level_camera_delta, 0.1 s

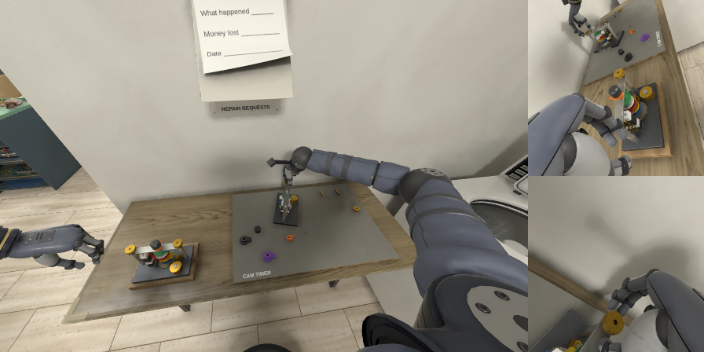R 107 525 582, 1 100 -1, -7 1 100, 35, tips 15 22 124, 24 72 125, 6 72 125, -10 41 64, -22 40 56. L -459 465 205, 6 100 3, -85 7 -53, 18, tips 15 -30 124, 24 -63 126, 6 -63 125, -10 -40 66, -21 -39 60. Base. Camera 1509, 0 65 76, 100 0 0

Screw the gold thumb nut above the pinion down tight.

R501499501500456501501t500500500i500500500m500500499r500500501l500500502 L500500500500500500501t500500500i500500500m500499500r500500500l500500500
